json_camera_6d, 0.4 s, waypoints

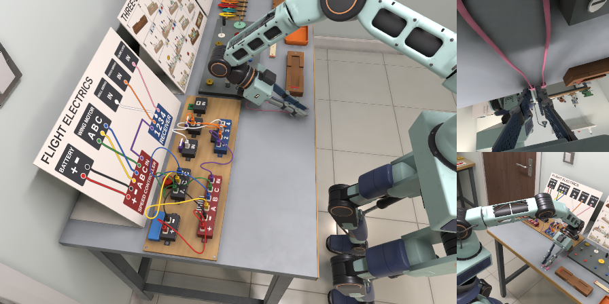R 215 -130 992, 84 42 35, 17 -81 56, 17. Base. Camera 764, -1 -57 -82
{"arm": {"position": [0.215, -0.130, 0.992], "rotation": [-0.516, 0.412, 0.750, 0.174, -0.808, 0.563], "gripper": 0.017}, "base": [0.000, 0.000, 0.000]}

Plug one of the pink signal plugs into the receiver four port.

{"arm": {"position": [0.215, -0.129, 0.994], "rotation": [-0.518, 0.412, 0.750, 0.174, -0.808, 0.563], "gripper": 0.000}, "base": [0.000, 0.000, 0.000]}
